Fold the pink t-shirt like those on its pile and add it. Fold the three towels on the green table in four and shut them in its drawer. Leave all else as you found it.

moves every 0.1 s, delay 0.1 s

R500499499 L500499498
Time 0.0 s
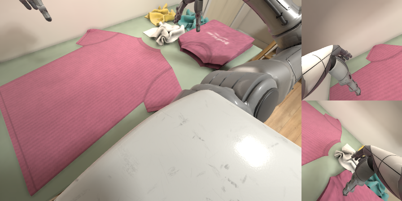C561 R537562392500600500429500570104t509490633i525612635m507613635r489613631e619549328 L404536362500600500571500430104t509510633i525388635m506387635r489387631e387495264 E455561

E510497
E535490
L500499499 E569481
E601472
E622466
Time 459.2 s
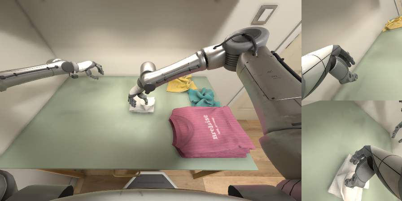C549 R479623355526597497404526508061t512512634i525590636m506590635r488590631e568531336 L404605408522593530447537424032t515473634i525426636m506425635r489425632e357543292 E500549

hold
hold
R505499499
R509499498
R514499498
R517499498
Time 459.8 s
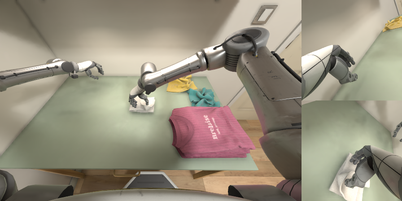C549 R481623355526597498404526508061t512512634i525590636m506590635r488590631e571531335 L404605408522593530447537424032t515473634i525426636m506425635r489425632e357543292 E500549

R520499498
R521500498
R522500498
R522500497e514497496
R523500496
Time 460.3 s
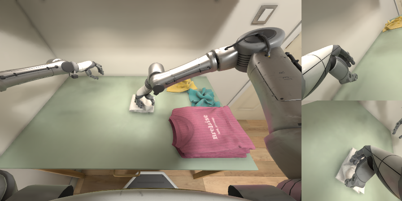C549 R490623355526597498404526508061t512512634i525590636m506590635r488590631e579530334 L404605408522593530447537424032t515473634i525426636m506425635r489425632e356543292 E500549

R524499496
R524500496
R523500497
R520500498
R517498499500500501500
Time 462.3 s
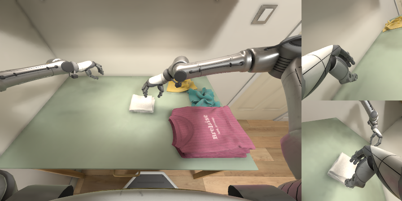C549 R498609361490600500401490509061t512512634i525590636m506590635r488590631e602531324 L404605408521593530447537424032t515473634i525426636m506425635r489425632e356543292 E500549

hold
R496501498
R490502498500500499500
R485504498500499498500
R482505498
R481507498500499499500e478502511
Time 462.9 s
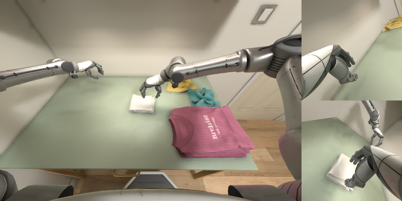C549 R494610361492600500401492508061t512512634i525590636m506590635r488590631e599531326 L404605408521593530447537424032t515473634i525426636m506425635r489425632e356543292 E500549

R481509498501499499500e477504511
R481511499501499498500
R483513498500499498500
R484513498500499499500
R486514499500499499500
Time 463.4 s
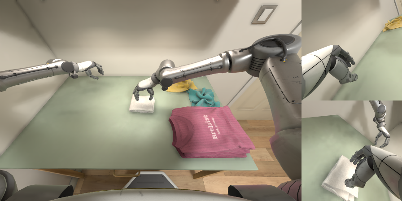C549 R483616361495600500400495506061t512512634i525590636m506590635r488590631e586535332 L404605408521593530447537424032t515473634i525426636m506425635r489425632e356543292 E500549

R487517499
R489518499501500499500
R493518498
R497516499
R499512498500500500500
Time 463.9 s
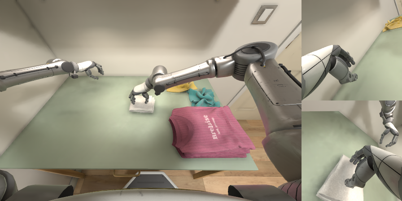C549 R478626361497600500400497505061t512512634i525590636m506590635r488590631e580541334 L404605408521593530447537424032t515473634i525426636m506425635r489425632e356543292 E500549

R501508499
R501504499
hold
hold
R498501494i500500499e496498501
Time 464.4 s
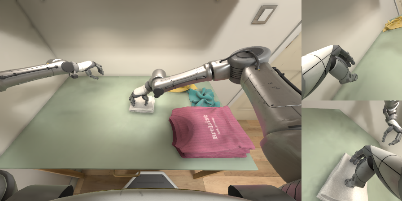C549 R477629361497600500400497505061t512512634i525590636m506589635r488590631e580543334 L404605408521593530447537424032t515473634i525426636m506425635r489425632e356543293 E500549

R494500489e493499502
R490500484m500501500
R487500480500499500500i501501500
R484501476
R483500475
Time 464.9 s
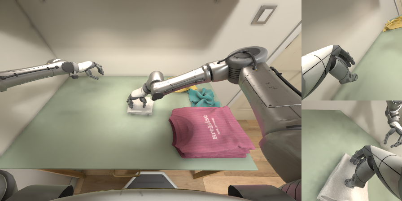C549 R473629355497600500400497505061t512512634i525589635m506589635r488590631e577545335 L404606408522593530447537424032t515473634i525426636m506425635r489425632e356543292 E500549

R483500474m501502500
R483500474
R483500474500499501500t500501501i500501501
R483500474
R483501474500499500500
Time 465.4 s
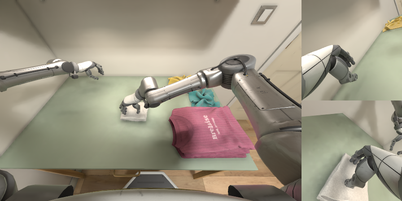C549 R464629342497600500400497504063t512511634i525590635m507590635r488590631e573552335 L404606408521593530447537424032t515473634i525426636m506425635r489425632e356543293 E500549

R482501474r500499500
R482500474t500507499i500496499m500498500r500496500
R483500474500499500500t501515498i499492499m499496500r500495500
R483501474t501523496i499488498m499494499
R483500474t501517498m500494500r500495500
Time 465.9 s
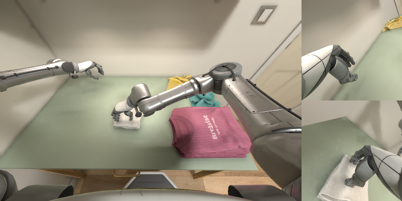C549 R455629331498600500400498503055t513515634i524586635m507588635r488587631e567558335 L404606408521593530447537424032t515473634i525426636m506425635r489425632e356543293 E500549

R483500474500499501500t500508499i500494500m500495500r500493500
R483500475t499500501m500496501r500492500e482509500
R483500475t499498501m500497501r500493500
R483500475500499500500t499498501m500498501r500494500
R483500474m500498500
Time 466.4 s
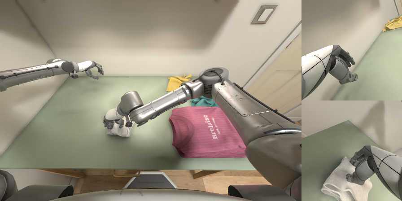C549 R445629318497600500400497502034t515526633i524576635m506578635r488576631e556564335 L404605408521593530447537424032t515473634i525426636m506425635r489425632e356543293 E500549

R483500474i501500501r500497500
R483500474r500498500
R483500474499499500500t500501500r500498500
R483500475m500500501r500498500
R483501475500499500500
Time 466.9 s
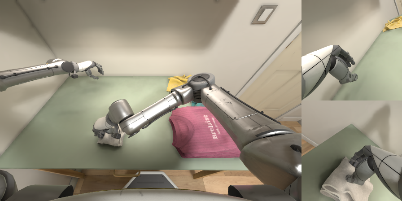C549 R437629307497600500400497501035t514525634i524575635m506576635r488572631e548568333 L404605408521593530447537424032t515473634i525426636m506425635r489425632e357543293 E500549

R485501477
R487501479m501500500r500499500
R490500484
R494501489
R497501493
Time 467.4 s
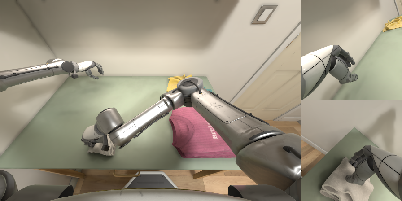C549 R430629297498600500400498501035t514524634i524575635m507575635r488571631e538572331 L404605408521593530447537424032t515473634i525426636m506425635r489425632e357543293 E500549

hold
hold
hold
R501492499
R501484499
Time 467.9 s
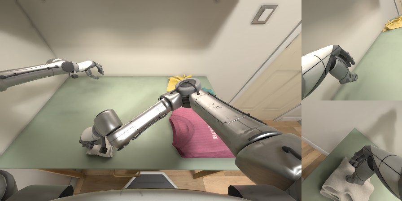C549 R429628295498600500400498501035t514524634i525575635m507575635r488571631e537572331 L404605408522593530447537424032t515473634i525426636m506425635r489425632e357543293 E500549

R501478499500500501500
R503476500500501502500i500499500
R507476503500503503500t500499500i500502500m500502500r500508500e508487505
R511477506501504503500t499495500i500505500m500505500r500511500e513489505
R517479511501504503500t499492500i500509500m500508500r500512500
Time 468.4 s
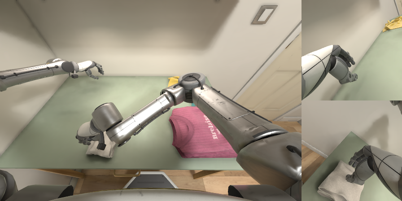C549 R431616297494600500400494504037t514524634i525577636m507578635r488577631e540566333 L404605408522593530447537424032t515473634i525426636m506425635r489425632e357543293 E500549

R522480514500504503500t498490500i500510500m500510500r500512500
R527482518500504503500t498491500i500509500m500509500r500510500
R532485522500504503500i500506500
R537487526500504503500
R541489529500504503500
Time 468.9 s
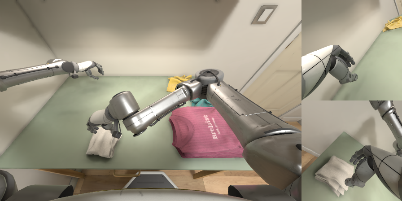C549 R443608306488599501401488511060t512513634i525589636m507589635r488590632e555564335 L404605408522593530447537424032t515473634i525426636m506425635r489425632e357543293 E500549

R541492528501504503500
R538495526501504502500
R530497521500503502500e537491493
R522499515
R512500507
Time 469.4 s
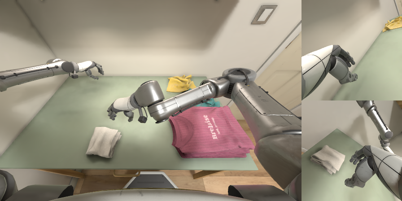C549 R462605321483599503403483517060t512513634i525589636m507589635r488590631e582560332 L404605408521593530447537424032t515473634i525426636m506425635r489425632e356543293 E500549

hold
hold
hold
R508498503500501500500t501503500i500497500m500497500r500497500 L507498496t499504500i500496499m500496500r500496500
R517496508500502500500t500506500i500498500m499499500r500496500 L514497494500501501500t499507500i500493500m500493500r500493500
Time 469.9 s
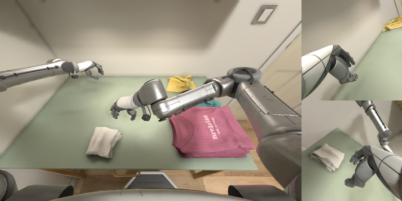C549 R464605322484599503403483517060t512513634i525589636m507589635r488590632e585559331 L405605407522593530447537424033t515474634i525425636m506424635r489424632e357542293 E500549

R527494512500503500500t501515499i500493500m499497500 L521496491499501501500t498510500i500490500m500490500r500490500
R533494516500504500500t500501500i500498500m500498500 L526496489499502501500i500492500e504488505
R537494519501505500500 L530497488499502502500
R539494521500505500500 L533498488498502502500
R541493522500505500500 L534498488498502501500
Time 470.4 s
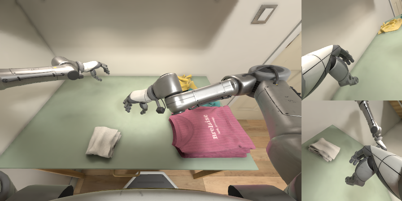C549 R481602331484599504405483525052t513517634i525585636m507586635r488587632e602553324 L417604403520594527443534425053t513484634i525414635m506415635r489414632e357538294 E500549

R541494522500505500500 L534499488498502501500
R540495522500505500500 L534499489498502501500
R540496522500505499500 L535498491498503501500
R540497522500505499500e526478480 L536498492498503501500
R540498523500505500500e524479479 L535499493498502502500
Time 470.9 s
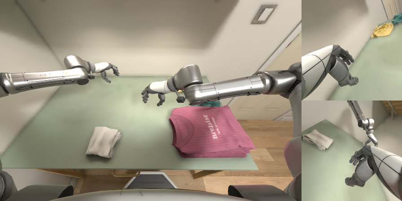C549 R499600342484599506407483532053t513516634i525585636m507586635r488587632e616545315 L433603398519595523440530426053t513484634i525414635m506414635r489414632e359543297 E500549

R540498524500505500500 L536499493498502502500
R540499524500505500500 L535499495
R539500524500506499500 L536500495499502501500
R539499524500506499500 L536501496498502501500
R539499524500505499500 L537501496498502501500
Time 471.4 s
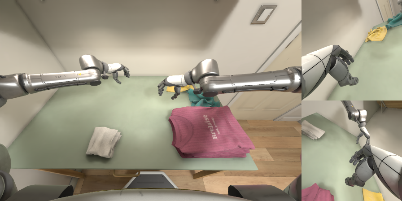C549 R522600357485599507411483542053t513516634i525585636m507586635r488587632e628535302 L453604395516597519436525427053t513484634i525414635m506414635r489414632e366549306 E500549

R539500524501505500500 L537502497499501502500
R538501525501505500500 L538502497499501502500
R538501526500505499500 L538503498499502501500e525507521
R538501526500505499500 L539504498498502501500e526504521
R537501525500505500500e501494497 L539504499498502501500
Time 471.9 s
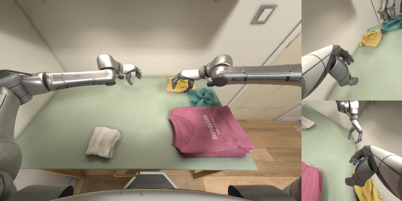C549 R542601370485599508415483549053t513516634i525585636m507586635r488587632e632529296 L473606394514598515434521428053t513484634i525414635m506414635r489414632e378553316 E500549

R537501526500505500500 L539504500499502502500
R536501526500505499500 L539503500499501502500
R535503526500505498500 L540505501499501501500
R534503526500506498500 L541506502499501501500
R533506527499507498500 L541507503499501502500
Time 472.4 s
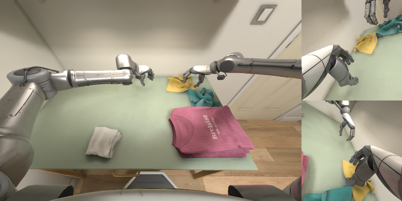C549 R560602383486599509419484556053t513516634i525585636m507586635r488587632e633529295 L492609395512599512432517429053t513484634i525414635m506414635r489414632e391556324 E500549

R532510527499507498500 L542508503499501502500
R532514527499507497500 L542510503498501501500
R530516527499507497500e490512516 L543512503498500501500e544504513
R527517525499506497500e489513516 L539511504499500502500e544504511
R523515522500505498500e489514515 L534510504e539506507
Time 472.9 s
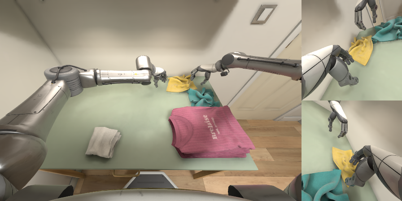C549 R578610399491599507427488567053t513516634i525585636m507586635r488587632e629536301 L516616397508599508430511429053t513484634i525414635m506414635r489414632e416559333 E500549

R517512516500504498500 L526507503500501501500
R511507511500503498500 L518505501
R504503505 L508502500
R501500501500501499500
hold
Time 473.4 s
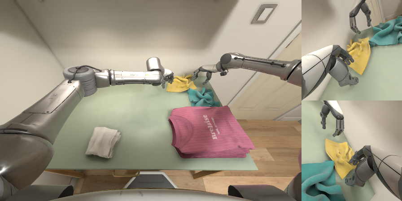C549 R584615405493599507429490570053t513516634i525585636m507586635r488587632e626540304 L525618399507599507429510430053t513484634i525414635m506414635r489414632e425560334 E500549

hold
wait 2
R498498499 L498499499
R497498499
hold
hold
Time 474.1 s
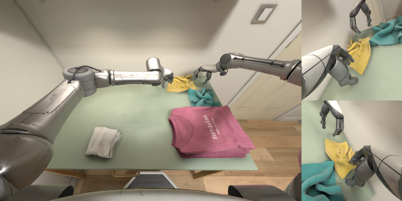C549 R583615405493600507429490570053t513516634i525585636m507586635r488587632e626539304 L525618399507599508429510430053t513484634i525414635m506414635r489414632e425561334 E500549

hold
R498500499500502500500t500501500i500499500r500498500 L500500499500497500500t500498500r500502500
R497502500500505500500t500507500i500496500m500498500 L501501500499494500500t501493500i500503500m500501500
R497504501500507499500t500501500i500499500m500499500 L502504501499491500500t500499500i500501500
R496505502499509499500t500505500i500497500m500498500r500499500 L503505501499489501500t500497500i500501500
R496506502499511499500t500498500i500501500 L504506501499487501500t500503500m500501500
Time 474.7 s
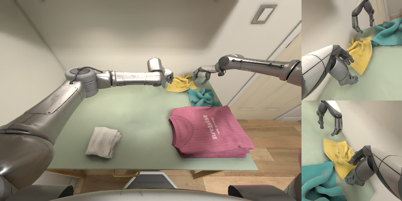C549 R583616405494600507434491575047t514520634i525583636m507584635r488585632e626538304 L525619399506600507435510425048t514480634i525416635m506415635r489416632e427562334 E500549

R496508502499512499500 L504505502499486501500i500501500
R495508503499512499500i500501500 L504506501499485501500
R495508503499512499500 L504506501499485501500
R496506502500511499500e493498507 L504506502500487501500
R497506501500509499500 L504505501500489501500
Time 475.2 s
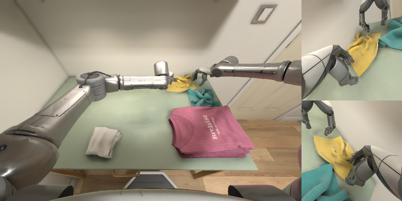C549 R581620407497600505451494587049t513518634i525584636m507583635r488584632e623536307 L527623401503600505456506410050t513482634i525416635m506416635r489416632e435567333 E500549

R497504501500507499500 L502504500500491501500
R497503500500505499500 L502502500500494500500
L500501500500497500500
hold
hold
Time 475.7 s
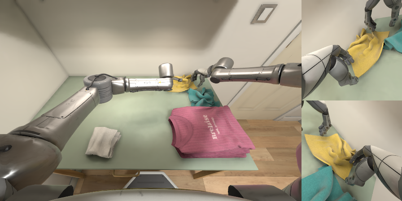C549 R581623408499600505461495592049t513518634i525584636m507583635r488584632e622537308 L529625402502600505469505405050t513482634i525417635m506416635r489416632e440569333 E500549

hold
R499502498 L499501499
R499506499499501500500 L499504499500499500500
R498510499 L500508499499499500500
R498512499 L500510500499499500500
R499512499500501499500 L500510500499498500500e509502499
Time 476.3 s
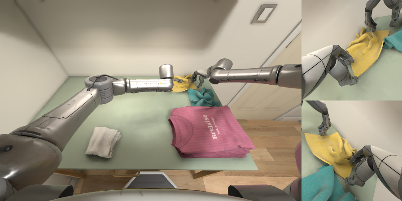C549 R580625408499600504462496592049t513518634i525584636m507583635r488584632e622539309 L529627402501600504470505405050t513482634i525417635m506416635r489416632e441570332 E500549

R499511499499501499500 L500508499
R498509499 L500506499500499500500
R498506499 L499505499
hold
R500504499m500501501
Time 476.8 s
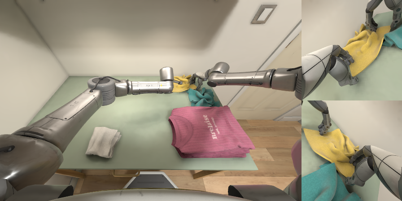C548 R580630409499600503462497593048t513518634i525582635m507583635r488584632e621542310 L529631402501600504472504404050t513482634i525417635m506416635r489416632e443571332 E500549

hold
Ri500502500
Rt500502500i500499500m500499500r500498500 Lt500498500i500501500m500502500r500502500
Rt501505500i500496500m500495500r500495500 L499503500t501495500i500504500m500505500r500506500
R499503499r500495500
Rt501505500i500496500r500495500 L499503501i500505500r500506500
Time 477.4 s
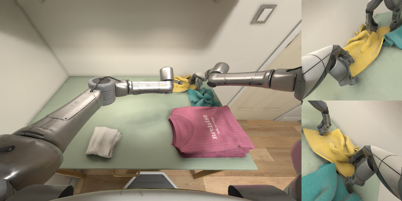C548 R580630410499600504462496593042t514522634i525580635m507580635r488580632e621543311 L530631402501600503472504404048t513483634i525418635m506418635r489421632e444571332 E500549

R499504499t501504500i500496500m500495500r500494500 Li500505500m500505500r500506500
Rt501504500i500496500m500495500r500494500 L499503501i500505500r500506500
R499503499t501504500i500496500m500495500r500494500 Li500505500m500504500r500506500
Rt501504500i500496500m500495500r500494500 L499503500t501494500i500505500m500505500r500506500
R500504498t501504500i500496500m500495500r500494500 L499503500i500505500r500506500
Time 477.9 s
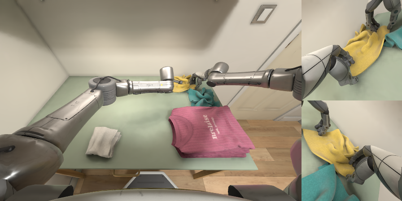C548 R580630410499600504462496593032t515528634i525576635m507576636r489572632e620543311 L530631403501600504472504404042t513481634i525422636m506423635r489429632e444571332 E500549

R500504498t501504500i500495500m500495500r500494500 L499503500t501494500i500506500m500505500r500506500
R499504499t501504500i500495500m500494500r500494500 L500503500t501494500i500506500m500505500r500506499
Rt501504500i500495500m500494500r500494500 L500503500t501494500i500507500m500505500r500506499
Rt501504500i500495500m500494500r500494500 L499503500t501494500i500508499m500505500r500506500
R500504498t501504500i500494500m500494500r500494500 Lt501494500i500503499m500505500
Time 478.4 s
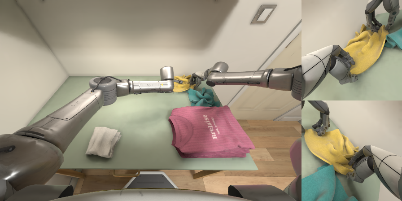C548 R580630411499600504462496593021t516533634i525572636m507570636r489562632e620543311 L530631404501600504472504404030t515474634i525427636m507429636r489439631e445571332 E500549

R499504498t501504500m500494499r500494500 L499503499t501494500m500506500r500505500
R499504498t501504500i500498499m500494499r500494500 L499503499t501494500m500506500r500506500
R499504499t501504500m500494499r500494499 L500503500t501493500m500506500r500506500
Rt501504500m500495500r500495499 Lt501493499m500501499r500505500
Rt501504500m500495500 L499503499t501494499
